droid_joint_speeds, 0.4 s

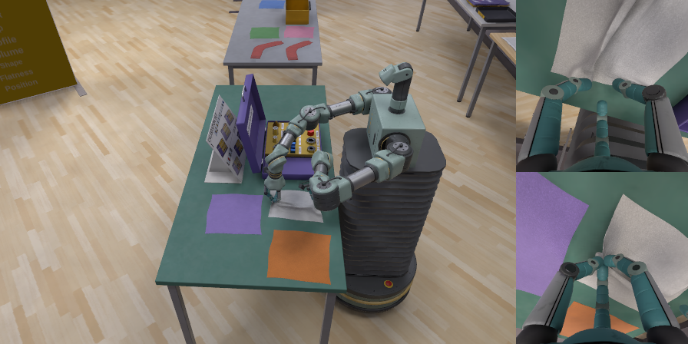R joints 89 -17 -110 48 -106 88 39, 540 148 34, 4 0 -100, -100 0 -4, 1, tips 0 -6 147, 9 6 147, -6 5 145. L joints 90 41 -107 137 -131 94 32, 334 164 48, 0 0 -100, 79 -61 0, 36, tips 0 26 147, 23 -13 147, -23 -13 147. Torso joints 333. Base. Camera 475 1465 1354, 8 -75 -66, -100 -7 -4

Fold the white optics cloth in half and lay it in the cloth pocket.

[0.00, 0.00, 0.00, 0.00, 0.00, 0.00, 0.00, 0.73, 0.000, 0.000, 0.000, 0.000, 0.000, 0.000, 0.000, 0.000, 0.000, 0.10, 0.00, -0.12, 0.00, 0.07, -0.12, -0.67, 0.74, 0.000, 0.000, 0.000, 0.000, 0.000, 0.000, 0.000, 0.000, 0.000, 0.000, 0.000, 0.000, 0.000]
